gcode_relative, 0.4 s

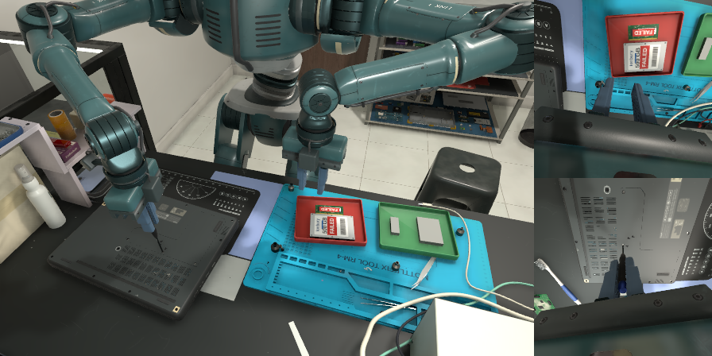R 505 -53 127, -2 0 -100, -98 -19 2, 10. L 328 224 150, -1 0 -100, 4 100 0, 28. Base. Camera 824 327 625, -69 -28 -67, -35 94 -3

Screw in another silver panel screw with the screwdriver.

T1 G91 G1 X-0.1 Y-0.1 Z7.5 A-0.3 B-0.2 C-12.7 S0.0
